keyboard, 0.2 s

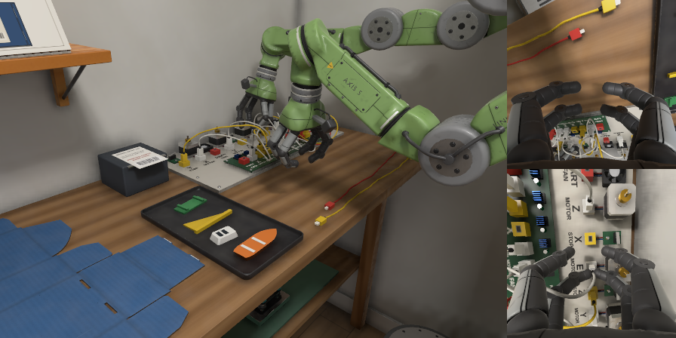R -1 362 1122, -26 96 -14, -73 -10 67, 38, tips 19 -32 147, 18 23 146, -18 10 143, -18 -7 141. L 103 327 775, -2 99 16, -87 6 -48, 27, tips 18 21 130, 18 -22 130, -18 -21 130, -18 21 130. Base. Camera 416, 1 41 91, 100 -1 0

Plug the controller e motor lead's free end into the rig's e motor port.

R> d1 f4 s1
